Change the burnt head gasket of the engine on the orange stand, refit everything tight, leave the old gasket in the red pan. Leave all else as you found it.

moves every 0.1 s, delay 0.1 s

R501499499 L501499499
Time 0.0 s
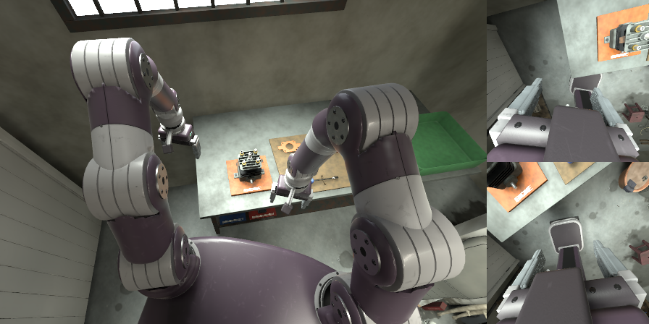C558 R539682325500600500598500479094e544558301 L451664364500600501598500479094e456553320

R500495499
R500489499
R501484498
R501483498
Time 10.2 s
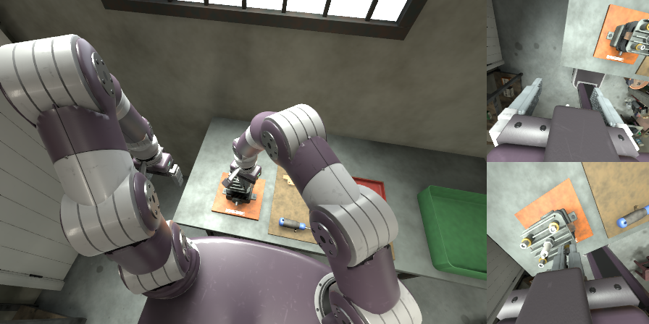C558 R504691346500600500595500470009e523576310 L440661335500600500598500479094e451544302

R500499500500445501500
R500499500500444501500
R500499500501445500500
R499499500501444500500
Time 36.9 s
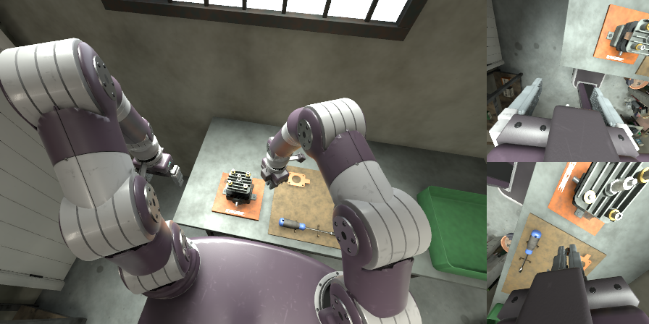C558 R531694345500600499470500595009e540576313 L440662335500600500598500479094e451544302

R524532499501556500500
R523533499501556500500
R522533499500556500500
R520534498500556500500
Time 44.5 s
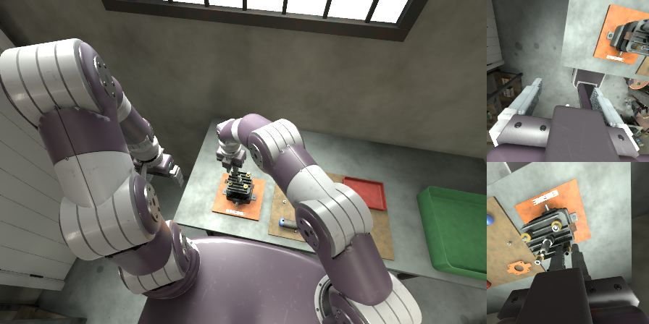C558 R492692361501600500417501555017e518590314 L440663335500600500598500479094e451545302

R501498499500559500500
R501499498500558500500
R501499498500558500500
R501499499500559500500
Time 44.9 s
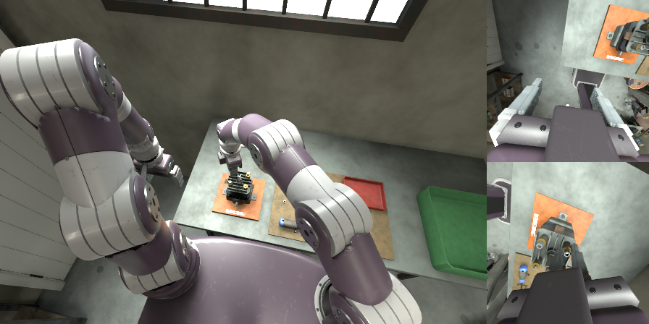C558 R492692361501600500500500600017e518590314 L440663335500600500598500479094e451545302

R501499499500558500500
R501499499500558500500
R500499499500558501500
R500499499500558501500
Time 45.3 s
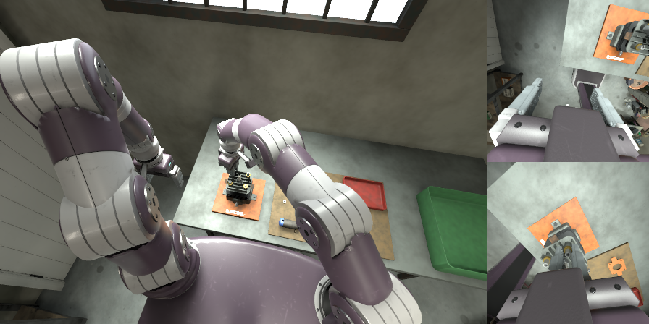C558 R492692361500600499577500564017e518590314 L440663335500600500598500479094e451545302

R501499498500558500500
R501499498500558500500
R500499499500558500500
R501499499500558500500
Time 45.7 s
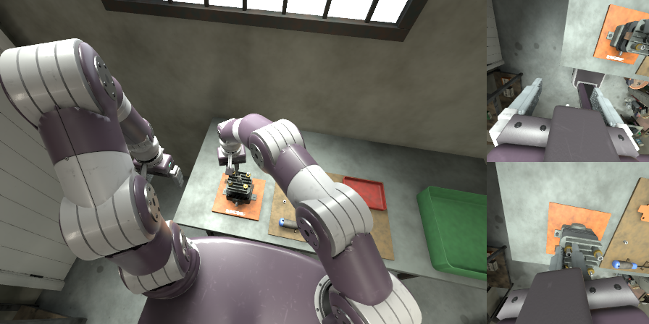C558 R492692361500600499598500483017e519590314 L440663335500600500598500479094e451545302

R501499499500558500500
R501499499500559501500
R501499499500559500500
R501499499500558500500
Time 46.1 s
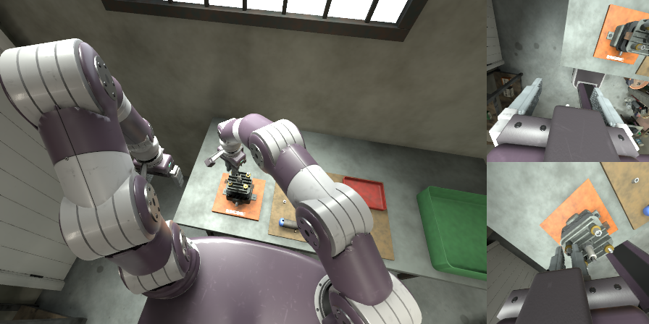C558 R492692361499600499559500419017e519590314 L440663335500600500598500479094e451545302

R500499499501558500500
R500499499501554500500
R501499498500534500500
R501499498500512500500
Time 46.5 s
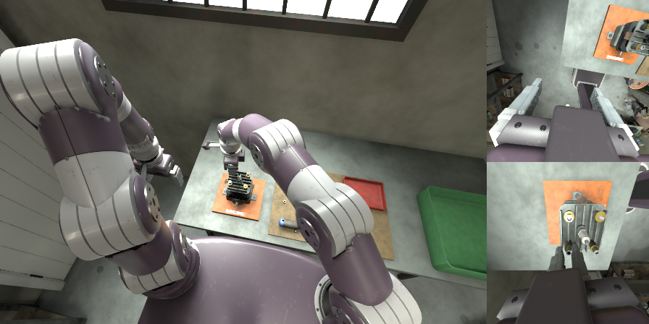C558 R492692361500600500480500402017e519590314 L440663335500600500598500479094e451545302

R501499499
hold
R501499499500496500483
R501499499500476500500
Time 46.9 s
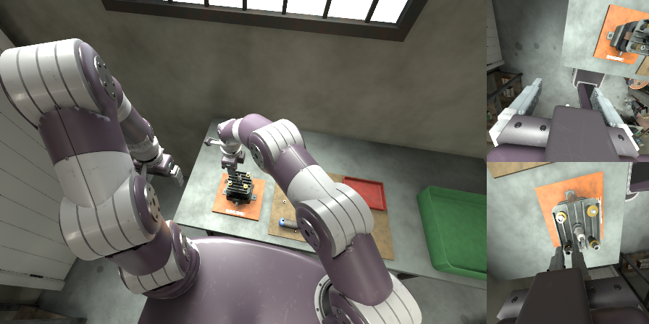C558 R492692361500600500479500402017e518590314 L440663335500600500598500479094e451545302

R500499499500454500500
R501499500500443501500
R501499500500441501500
R501499501501441500500
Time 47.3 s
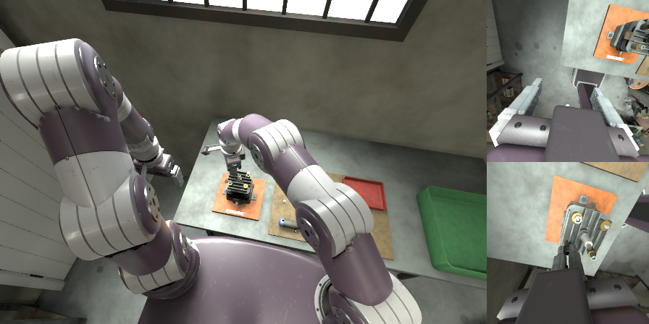C558 R492692361499600500543500410009e519590315 L440663335500600500598500479094e451545302

R501499501501441500500
R500499501501441500500
R500499502501441500500
R500499502501441500500
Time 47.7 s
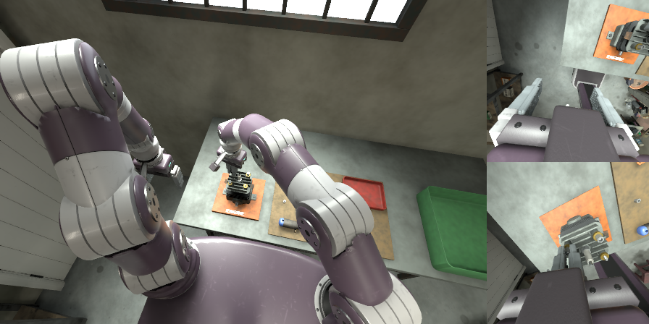C558 R492692361500600499597500476009e518590315 L440663335500600501598500479094e451545302

R500499502501441500500
R499499502501441500500
R499499502501441500500
R499499502500441501500
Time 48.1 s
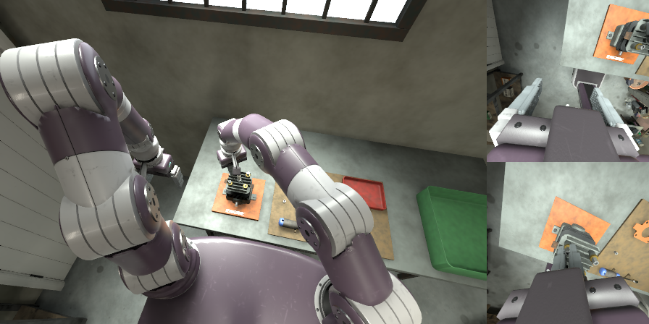C558 R492692361501600499581500559009e518590315 L440663335500600500598500479094e451545303

R498499501500442501500
R498499501501441501500
R498499501501441501500
R498499501501441501500
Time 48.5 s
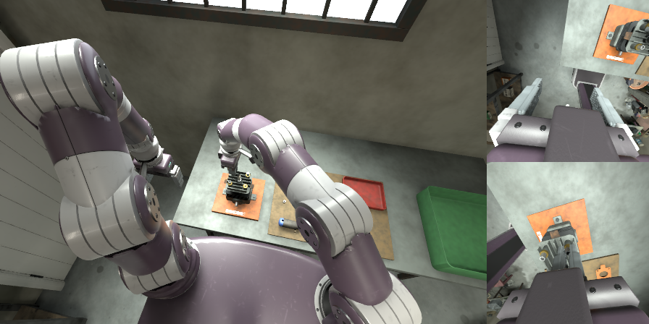C558 R492692361501600499507501600009e518591314 L440663335500600500598500479094e451545302

R498499500501441501500
R498499500501441501500
R498499500500441501500
R498499499500441501500
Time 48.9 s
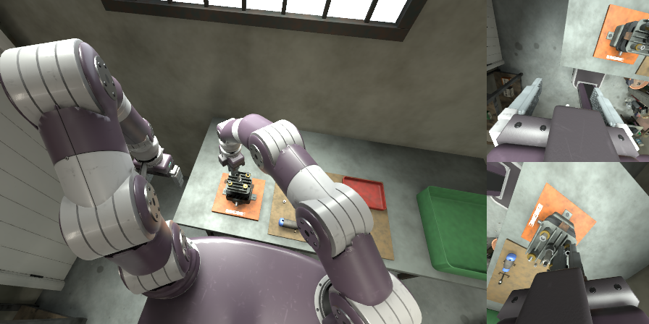C558 R492692361501600500428501569009e518590314 L440663335500600500598500479094e451545302

R498499499500441501500
R499499499500441501500
R499499499500446501500
R499499499500466501500
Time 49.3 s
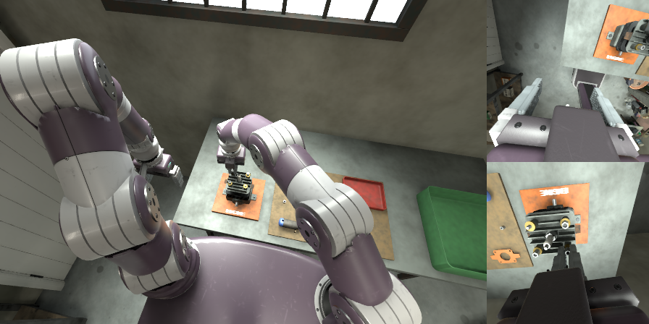C558 R492692361501600500401501490009e518590314 L440663335500600500598500479094e451545302

R500499499500487501500
hold
hold
R500499499500524500510
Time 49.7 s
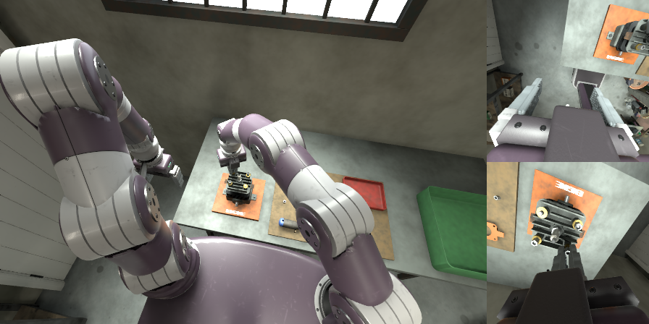C558 R492692361500600500405500470009e518590314 L440663335500600500598500479094e451545302

R500499499500549500508
R500499498500558500500
R501499498500558500500
R501499499500558500500
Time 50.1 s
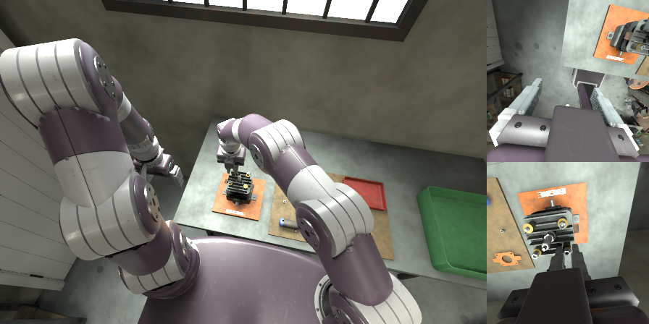C558 R492692361500600500407500536017e518590314 L440663335500600500598500479094e451545302

R501499499500558500500
R501499499500558500500
R501499498500558500500
R501499498500558500500
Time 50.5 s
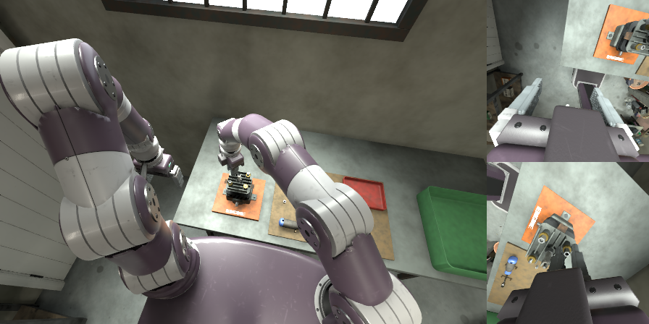C558 R492692361500600500478500598017e519590314 L440663335500600500598500479094e451545302

R501499499500558500500
R501499499500558500500
R500499499500558500500
R500499499500558500500
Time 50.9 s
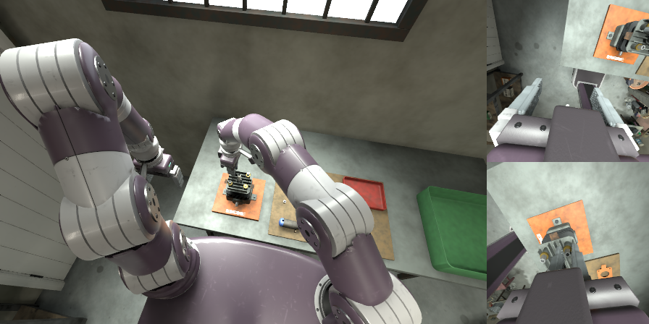C558 R492692361500600500561500579017e519590314 L440663335500600500598500479094e451545302

R501499499500559500500
R501499498500558500500
R501499498500558501500
R500499499500559501500
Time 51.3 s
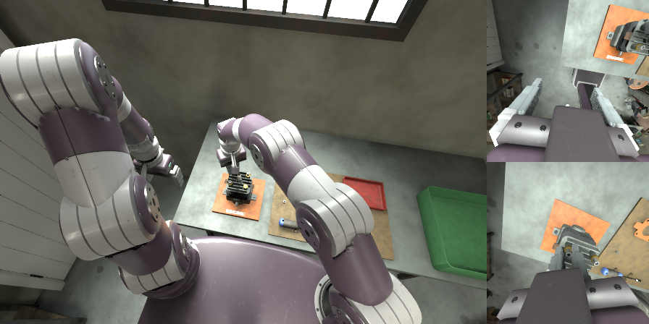C558 R492692361500600499599500516017e519590314 L440663335500600500598500479094e451545302

R501499499500558500500
R501499499500558500500
R501499499500558500500
R501499499500558500500
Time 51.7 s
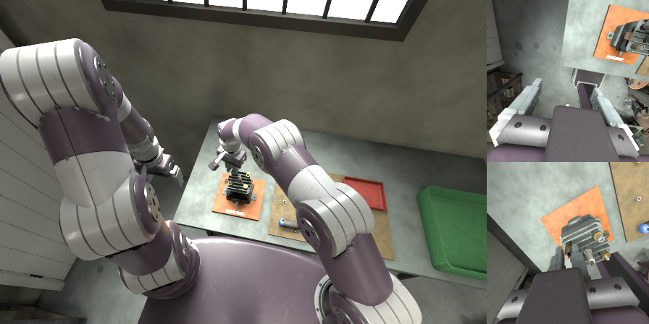C558 R492692361500600500575500434017e519590314 L440663335500600500598500479094e451545302

R501499499500558500500
R501499499501559500500
R500499499501555500500
R500499498500533501500
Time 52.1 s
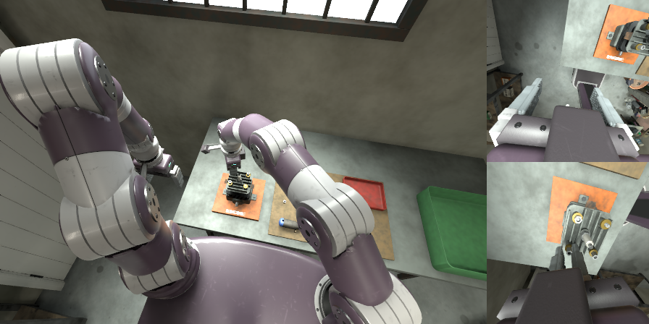C558 R492692361500600500489500401017e519590314 L440663335500600500598500479094e451545302

R501499499500512501500
R501499499
hold
hold
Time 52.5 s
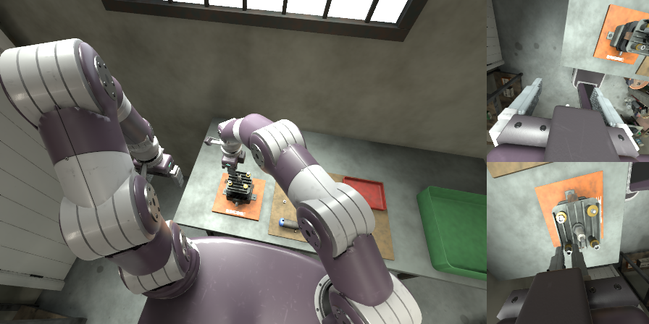C558 R492692361499600500478500402017e519590314 L440663335500600500598500479094e451545302

hold
R501499499500475500483
R501499499500451500500
R501499501501443500500
R501499501501442500500
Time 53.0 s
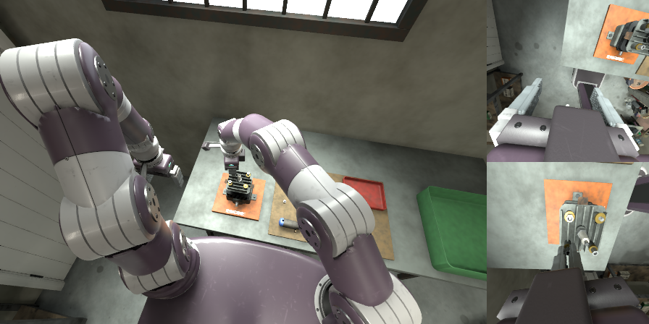C558 R492692361499600500524500403009e519590314 L440663335500600501598500479094e451545302

R501499501501441500500
R501499502501441500500
R500499502501442500500
R500499502501441500500
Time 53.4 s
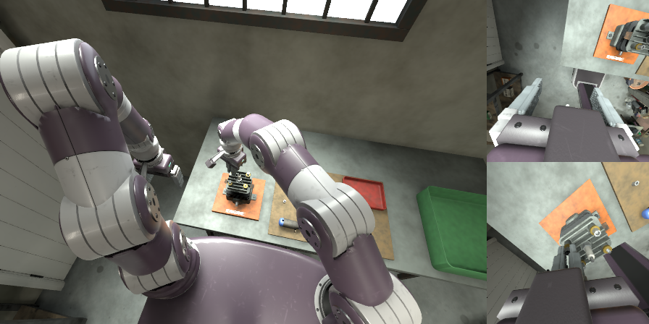C558 R492692361500600499590500455009e519590315 L440663335500600501598500479094e451545303

R500499502501441500500
R500499502501442500500
R499498502501442500500
R499498502501441501500
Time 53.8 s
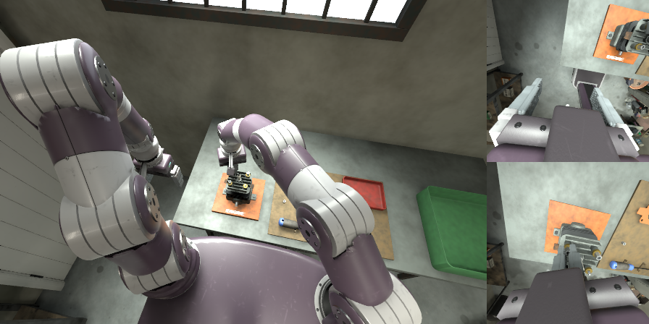C558 R492692361500600499592500540009e518590314 L440663335500600500598500479094e451545303

R499498502500441501500
R498498502501441500500
R498498502501442501500
R498498501501441501500
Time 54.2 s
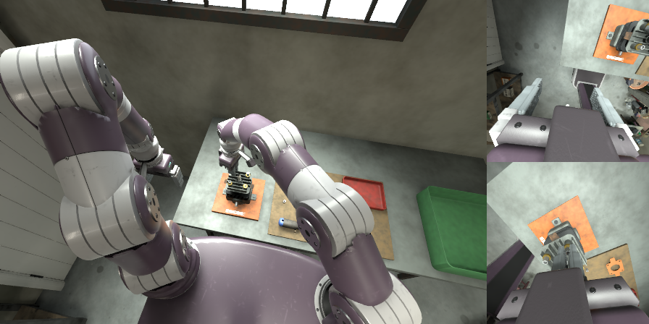C558 R492692361501600499518501598009e518591314 L440663335500600500598500479094e451545302

R498498501501441501500
R498498501501442501500
R498498500501442501500
R498498500501442501500
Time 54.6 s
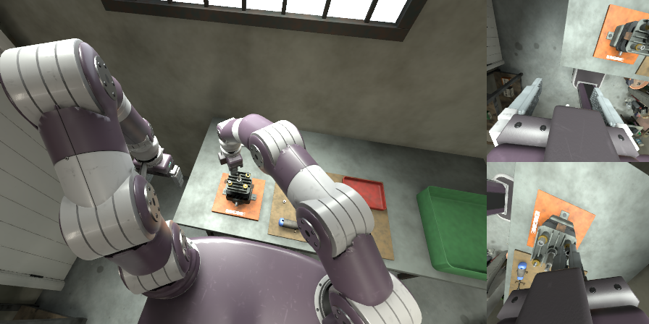C558 R492692361501600499445501583009e518590314 L440663335500600500598500479094e451545302

R498498500500442501500
R498498500500441501500
R499498499500441501500
R499498499501445501500
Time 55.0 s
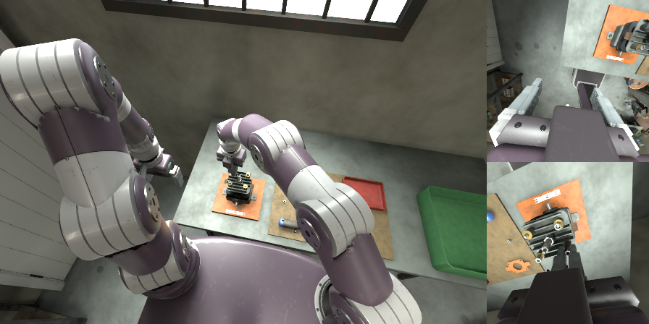C558 R492692361501600500401501512009e518590314 L440663335500600500598500479094e451545302

R499498499501465501500
hold
R500498499500498500500
hold
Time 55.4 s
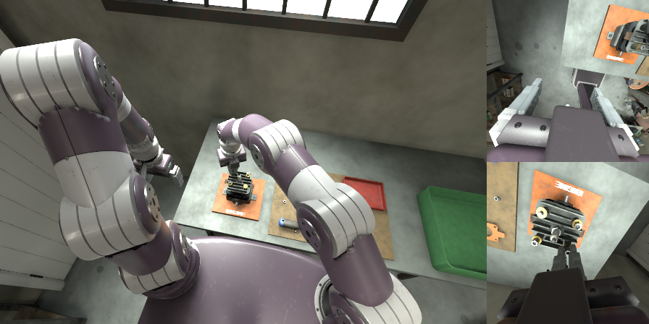C558 R492692361500600500404501471009e518590314 L440663335500600500598500479094e451545302

hold
R500498499500524500510
R500498499500549500508
R500498499500558500500
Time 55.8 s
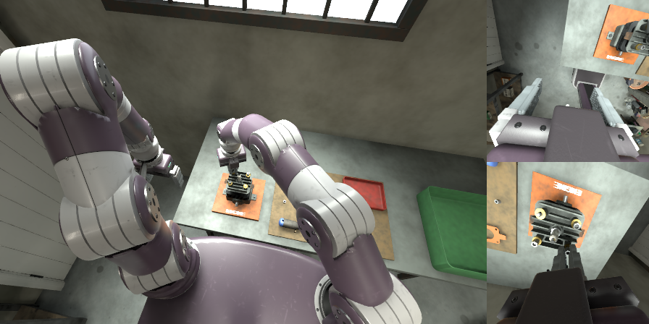C558 R492692361501600500400501494019e518590314 L440663335500600500598500479094e451545302

R501500499500558500500
R501500499501559500500
R501499498501559500500
R501499498500558500500
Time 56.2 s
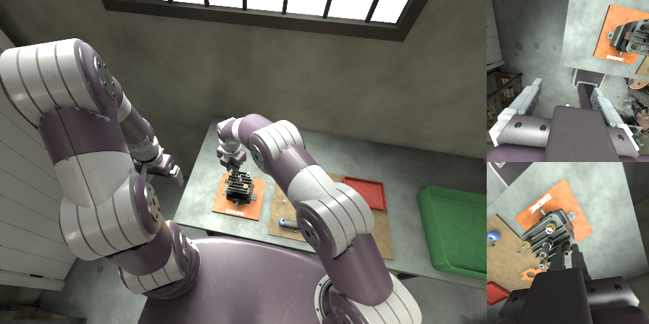C558 R492692361501600500431500573017e518590314 L440663335500600500598500479094e451545302

R501499499500558500500
R501499499500558500500
R500499499500558501500
R500499499500558501500
